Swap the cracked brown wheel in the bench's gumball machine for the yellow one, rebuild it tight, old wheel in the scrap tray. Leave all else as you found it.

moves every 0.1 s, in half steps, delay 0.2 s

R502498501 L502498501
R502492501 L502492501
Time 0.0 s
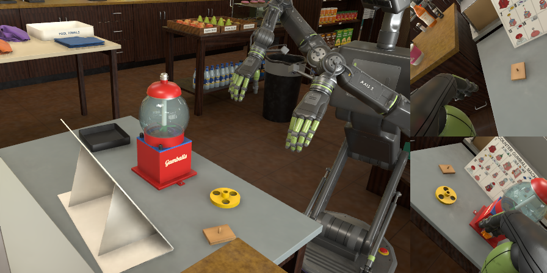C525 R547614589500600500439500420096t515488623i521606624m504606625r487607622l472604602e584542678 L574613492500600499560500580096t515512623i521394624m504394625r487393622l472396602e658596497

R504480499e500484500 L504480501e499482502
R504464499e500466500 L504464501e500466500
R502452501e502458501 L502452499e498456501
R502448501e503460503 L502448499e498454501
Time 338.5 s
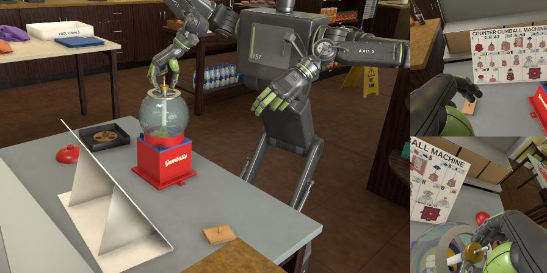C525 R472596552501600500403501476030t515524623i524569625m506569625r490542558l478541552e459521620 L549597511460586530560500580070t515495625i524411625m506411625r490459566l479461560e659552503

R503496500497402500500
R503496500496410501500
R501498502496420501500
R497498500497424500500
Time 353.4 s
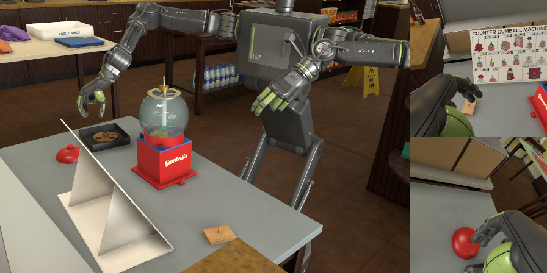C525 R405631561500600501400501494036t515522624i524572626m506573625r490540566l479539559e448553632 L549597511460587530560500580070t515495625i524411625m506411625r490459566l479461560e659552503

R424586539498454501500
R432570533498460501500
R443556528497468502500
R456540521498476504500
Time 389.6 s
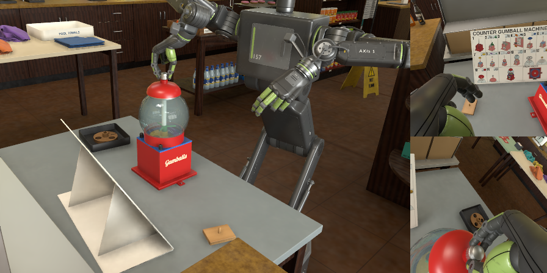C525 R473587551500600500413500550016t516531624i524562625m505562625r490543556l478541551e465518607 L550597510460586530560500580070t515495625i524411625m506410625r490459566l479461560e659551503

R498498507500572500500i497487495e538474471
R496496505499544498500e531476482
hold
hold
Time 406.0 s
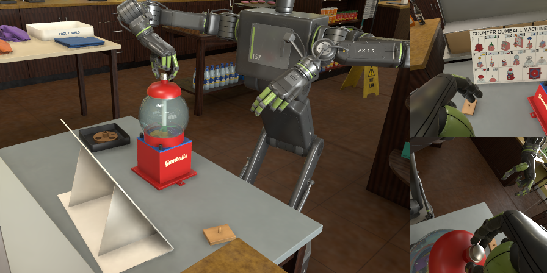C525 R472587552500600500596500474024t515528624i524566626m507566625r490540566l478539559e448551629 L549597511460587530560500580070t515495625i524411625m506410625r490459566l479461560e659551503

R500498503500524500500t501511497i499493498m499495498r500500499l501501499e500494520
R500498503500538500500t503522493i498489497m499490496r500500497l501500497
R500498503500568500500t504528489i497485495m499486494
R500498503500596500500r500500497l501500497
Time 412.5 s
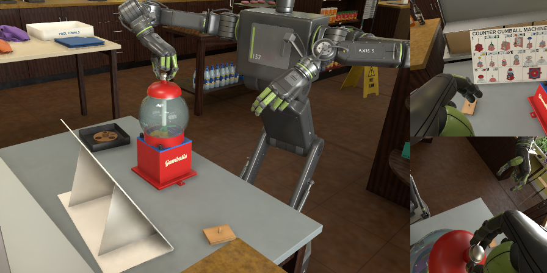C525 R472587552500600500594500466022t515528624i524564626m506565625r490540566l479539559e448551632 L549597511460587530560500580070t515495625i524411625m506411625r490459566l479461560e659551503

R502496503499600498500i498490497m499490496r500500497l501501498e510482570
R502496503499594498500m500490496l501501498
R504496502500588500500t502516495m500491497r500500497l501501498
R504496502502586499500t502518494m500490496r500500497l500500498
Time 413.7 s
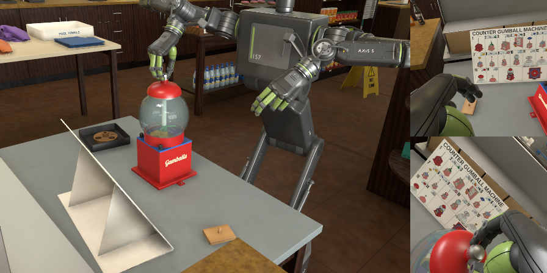C525 R472587552500600500436500423017t514532624i524563626m507564625r490541557l478541551e451536638 L549597511460587530560500580070t515495625i524411625m506411625r490459566l479461560e659551503

R499500506504616502500e549440398
R498498507503618500500e560434413
R498498507501618502500e556450425
R498498507501614502500e550466437
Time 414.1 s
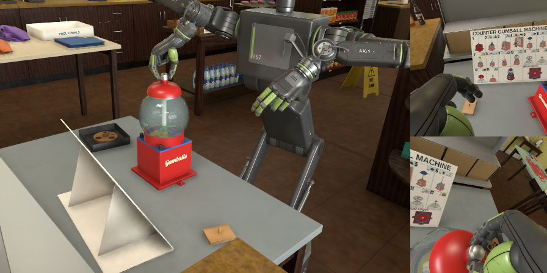C525 R472588551500600500400500508017t514531624i524563625m507563625r490542556l478542551e459525615 L549597510460587530560500580070t515495625i524411625m506411625r490459566l479461560e659551503

R496496505500598500500t507520494i498491497r500501500e534484455
R496496505500582500500e522494469
R496498505499570498500t511521493m499493497e534478472
R494496502497546500500e534472482
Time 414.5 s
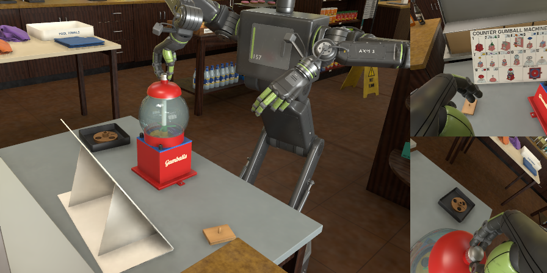C525 R473588552499600501438499578017t509530623i524561625m507562624r490542556l478542551e469517601 L550597510460586530560500580070t515495625i524411625m506411625r490459566l479461560e659551503

Rt514519494m499497499
hold
hold
R494496502t509510498i499496499m500498499
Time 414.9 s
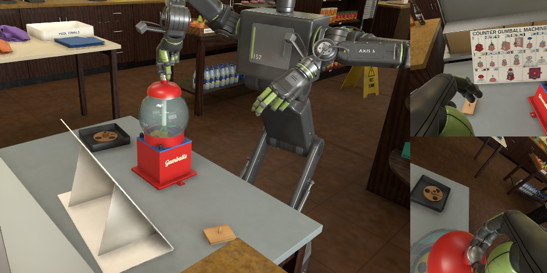C525 R473588552500600501467499594015t508531623i523561625m506560624r490543556l478542551e474513598 L550597511460586530560500580070t515495625i524411625m506411625r490459566l479461560e659551503

Rt501501500i500499500m501500500
Rt500498500i500502500m500502500
Rt500496500i500504500m500504500
Rt503492500i500510500m500509500r500499502l500499501
R498498501t507492501m500510501
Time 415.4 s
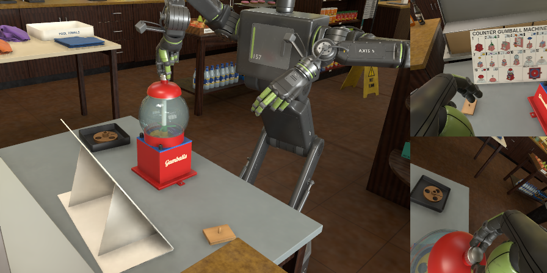C525 R473587552500600501467499595019t506528623i524562625m506561624r490543556l478542551e474513598 L549597511460587530560500580070t515495625i524411625m506411625r490459566l479461560e659551503

Rt508494500r500498506l501498505
R500498503500500500500t505498501r500499504l501499504
R500494503t502496500i500506500m500506500
R500470503t501489500i500512500m500513500r500500502l500500502
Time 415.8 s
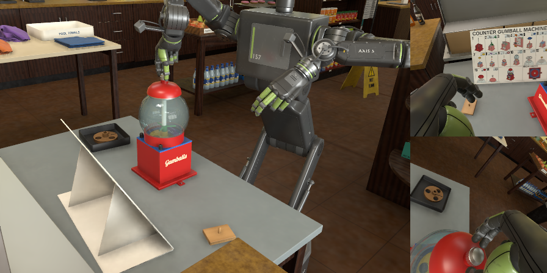C525 R472587552500600500467500595037t513520624i524572625m506571625r490541560l478540554e474513598 L549597511460587530560500580070t515495625i524411625m506411625r490459566l479461560e659551503

R499446506499494498500t501490500r500500502
R492444523499472498500i500507500r500500502l500500502
R485456544500446500500r500500502
R478474557500426500500r500500502l500500502e482476583
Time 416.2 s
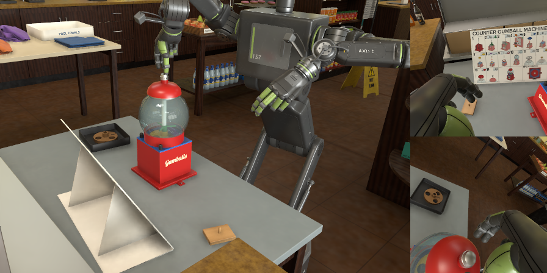C525 R472581552500600500466500594055t515512624i524582625m506582625r490541563l478539557e475511600 L549597510460586530560500580070t515495625i524411625m506410625r490459566l479461560e659551503

R476490561499418498500
R476496561499414498500r500499501
R476496561500414500500r500499501l501500501
R477496560500414500500e455550631
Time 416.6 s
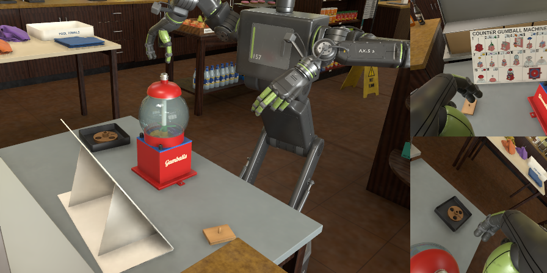C525 R467575564501600500420500560060t515509624i524584625m506585625r490541565l478539559e471506618 L549596511460586530560500580070t515495625i524411625m506411625r490459566l479461560e659551503

R477496560498414501500e447590640
R476494561498414501500e455620644
R476494561498414501500e473640638
R477494560498414501500e493652628
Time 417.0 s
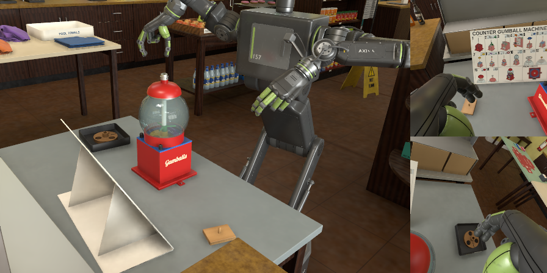C525 R461574577500600500400500499060t515509624i524584625m506585625r490540566l479539560e461518646 L549597511460586530560500580070t515495625i524411625m506411625r490459566l479461560e659551503

R476494558498416501500e515648606
R477496552500426500500
R482496543498438501500
R489494528500456503500
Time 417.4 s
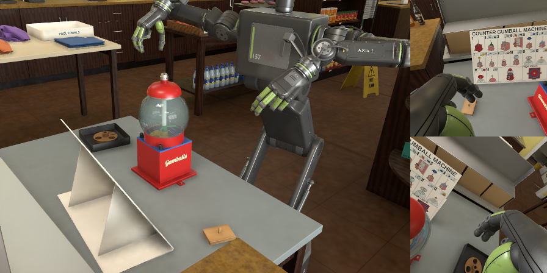C525 R455573590500600500420500441060t515509624i524584625m506585625r490540566l479539560e459549673 L549597511460587530560500580070t515495625i524411625m506411625r490459566l479461560e659551503

R493496518501474502500
R499498508500488500500
R501498502500496500500
hold
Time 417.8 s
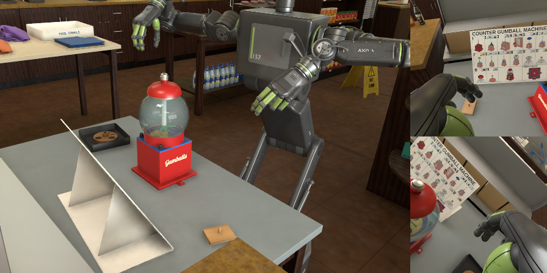C525 R452572596500600500440500420060t515509624i524584625m506585625r490540566l479539560e463563681 L549596511460587530560500580070t515495625i524411625m506411625r490459566l479461560e659551503

hold
hold
hold
hold
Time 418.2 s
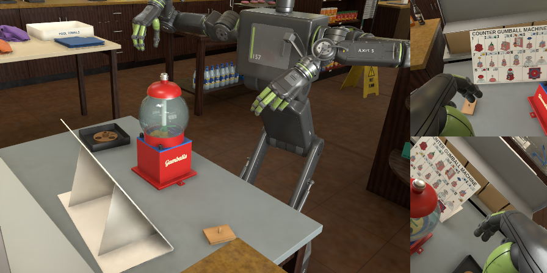C525 R452572596500600500440500420060t515509624i524584625m506585625r490540566l479539560e464563682 L549596511460587530560500580070t515495625i524411625m506411625r490459566l479461560e659551503

hold
hold
hold
hold
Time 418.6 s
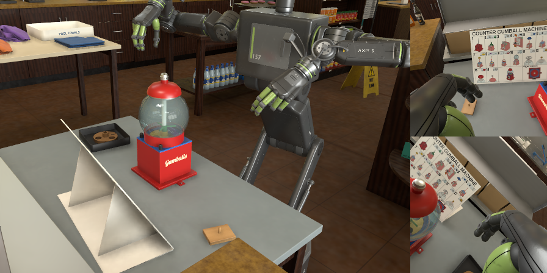C525 R452572596500600500440500420060t515509624i524584625m506585625r490540566l479539560e464563682 L549596511460587530560500580070t515495625i524411625m506411625r490459566l479461560e659551503

hold
hold
hold
hold
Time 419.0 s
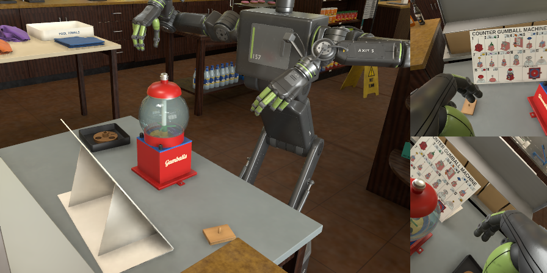C525 R452572596500600500440500420060t515509624i524584625m506585625r490540566l479539560e464563682 L549596511460587530560500580070t515495625i524411625m506411625r490459566l479461560e659551503

done
